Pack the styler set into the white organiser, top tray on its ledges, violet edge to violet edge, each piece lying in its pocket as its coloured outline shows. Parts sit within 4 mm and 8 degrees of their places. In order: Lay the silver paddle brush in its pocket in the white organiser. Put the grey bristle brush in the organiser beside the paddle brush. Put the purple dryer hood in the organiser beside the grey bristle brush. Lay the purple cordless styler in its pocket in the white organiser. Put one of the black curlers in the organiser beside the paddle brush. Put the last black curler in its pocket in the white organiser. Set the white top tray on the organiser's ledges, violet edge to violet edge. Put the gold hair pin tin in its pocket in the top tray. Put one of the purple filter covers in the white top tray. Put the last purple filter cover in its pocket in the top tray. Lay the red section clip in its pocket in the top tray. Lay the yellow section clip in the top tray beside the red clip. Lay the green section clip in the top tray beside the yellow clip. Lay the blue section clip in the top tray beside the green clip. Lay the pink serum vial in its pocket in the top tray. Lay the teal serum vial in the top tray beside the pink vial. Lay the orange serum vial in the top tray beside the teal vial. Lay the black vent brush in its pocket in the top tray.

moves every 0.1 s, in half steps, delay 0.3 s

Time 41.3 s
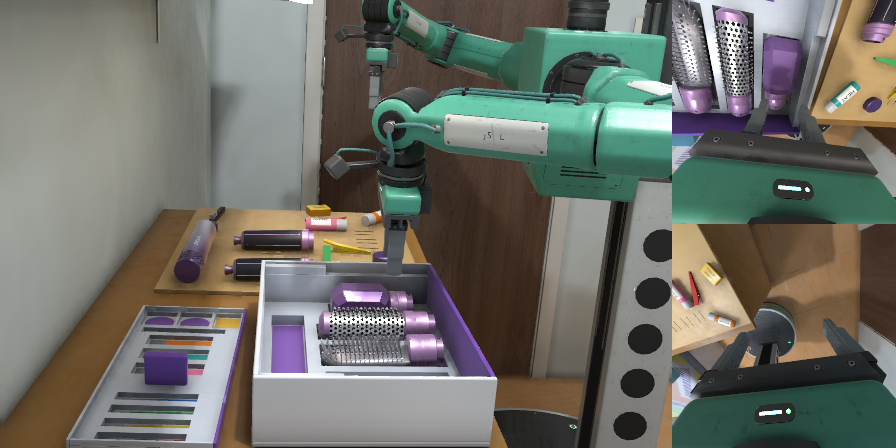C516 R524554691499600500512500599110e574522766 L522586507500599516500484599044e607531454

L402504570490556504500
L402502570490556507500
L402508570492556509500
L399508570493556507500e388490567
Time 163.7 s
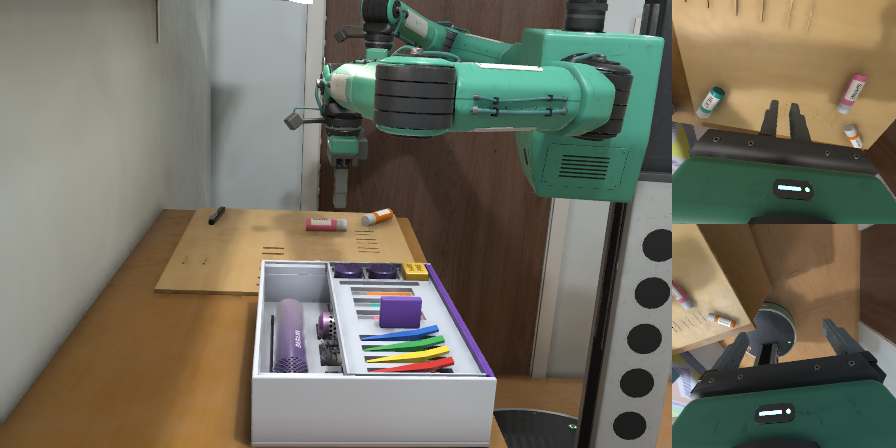C516 R524554692499600500512500599110e574522766 L505587585501600499492501600017e524526495

L487510574501500501500
L492504540
L497500514
hold
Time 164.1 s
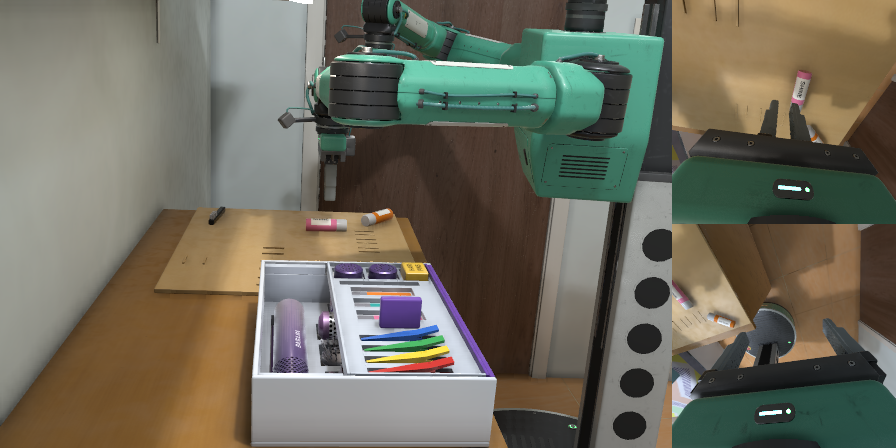C516 R524554692499600500512500599110e574522766 L500590611501600499492501600017e511528520

hold
hold
hold
hold
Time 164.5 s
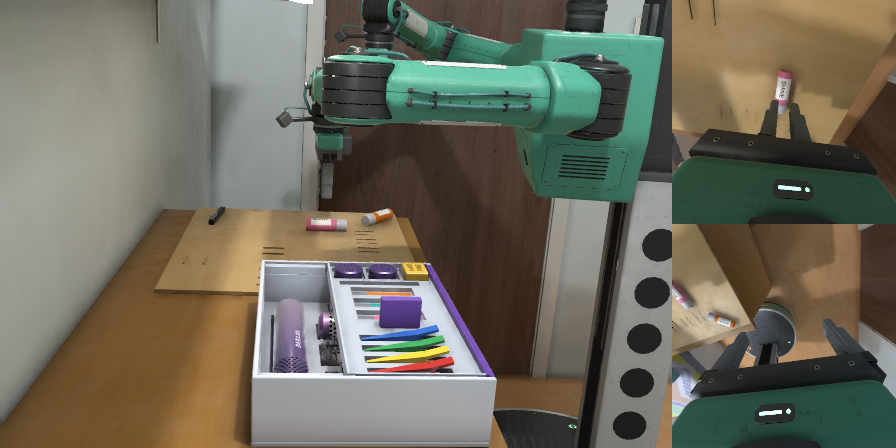C516 R524554692499600500512500599110e574522766 L499591617500600499492501600017e509528525

L500500494
hold
hold
hold
L501498499500500500527
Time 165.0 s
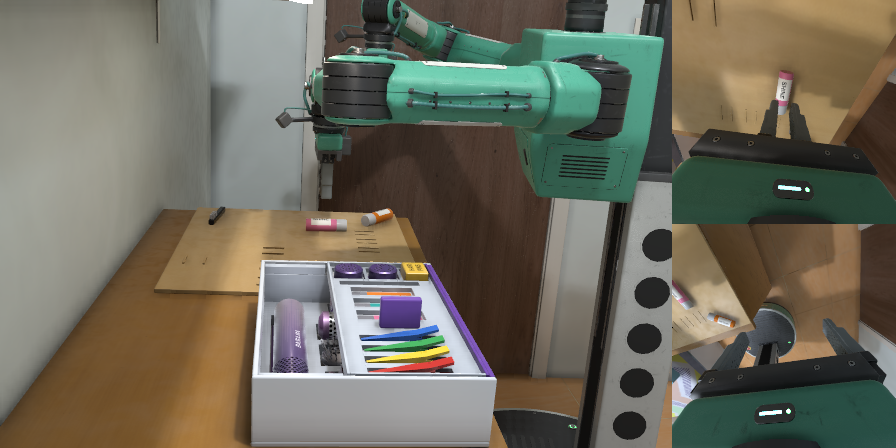C516 R524554692499600500512500599110e574522766 L499591617500600500492500600017e510528525

hold
hold
hold
L503510497
L504530493501496501500
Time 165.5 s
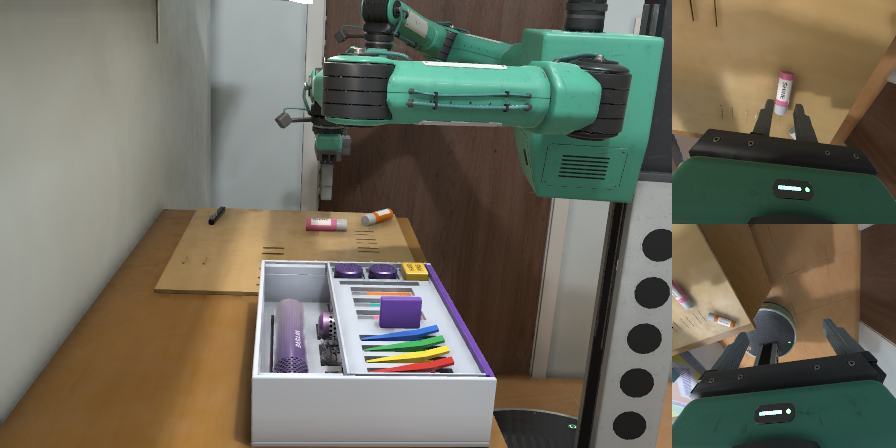C516 R524554692499600500512500599110e574522766 L499591617500600500492500600040e510528525

L504548493
L503556494500498500500
L501556499
L501542499
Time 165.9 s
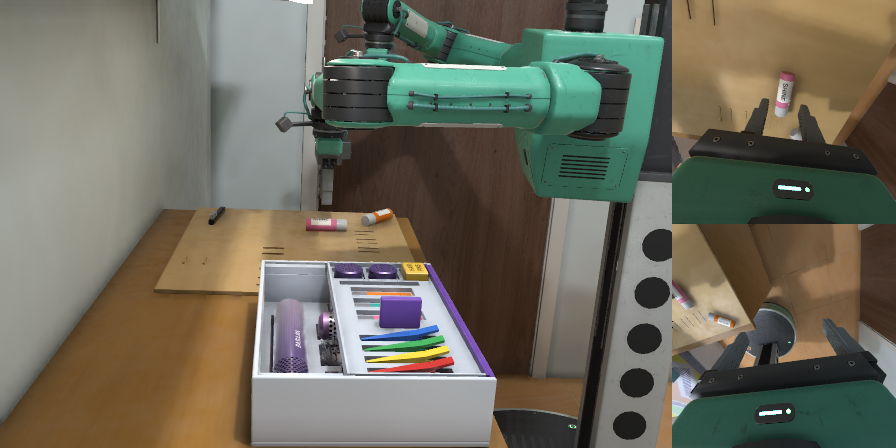C516 R524554692499600500512500599110e574522766 L499594616500600500491500600044e510530524

L501524499e500510503
Le500500500
hold
L503500497
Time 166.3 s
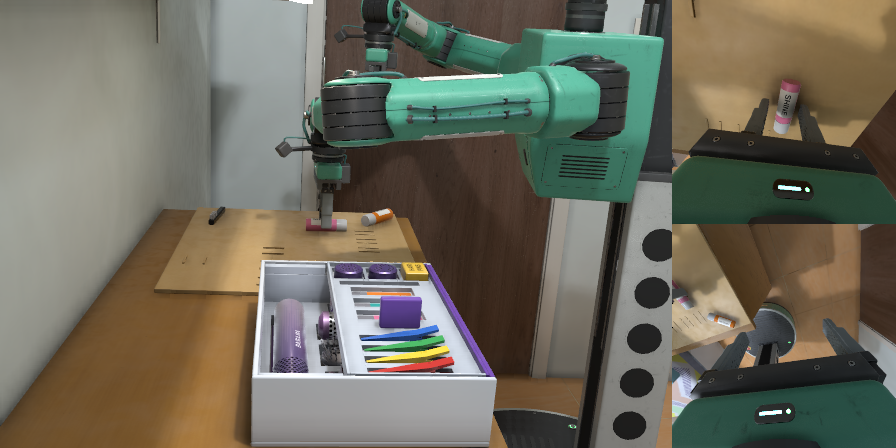C516 R524554692499600500512500599110e574522766 L499606616500600500490500600044e510537525

hold
L501498499
hold
hold
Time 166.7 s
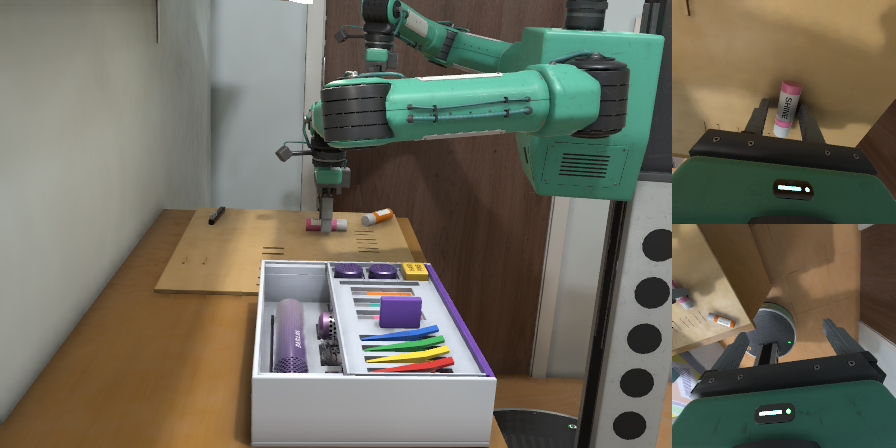C516 R524554692499600500512500599110e574521766 L499607616500600500490500600044e510537525

hold
L501498499500500500478
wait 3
L501494499
L503474494500500500496
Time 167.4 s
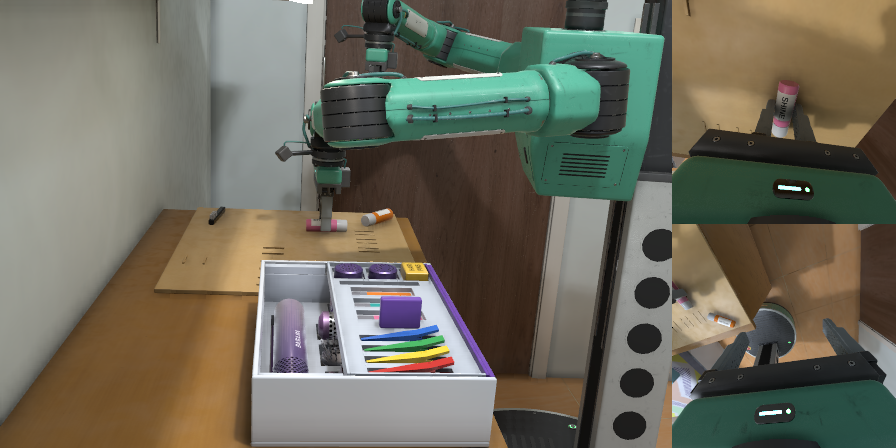C516 R524554692499600500512500599110e574521766 L499607616500600500490500600025e510537525

L504454484500504500500
L510450449500530500500
L515454409500558500500
L519464382500574500500e549476389
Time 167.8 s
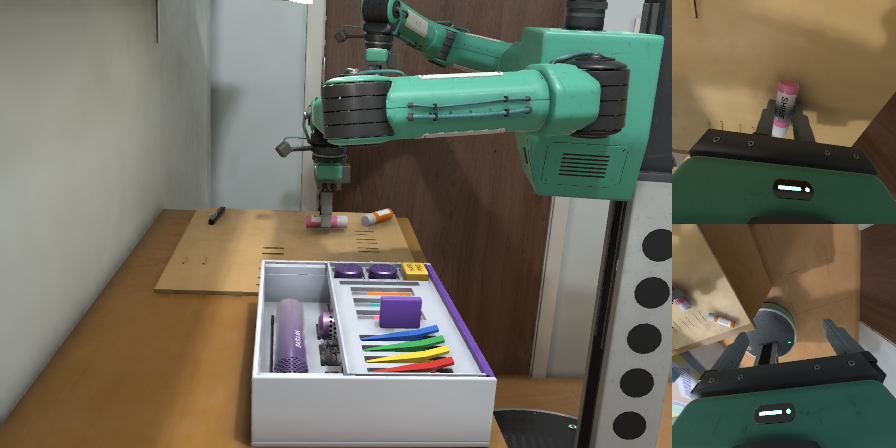C516 R524554692499600500512500599110e574521766 L499604615500600500491500600025e510535524

L522474371500580500500e564478384
L522478368499582499500
L523478369499580499500
L522476371499580499500
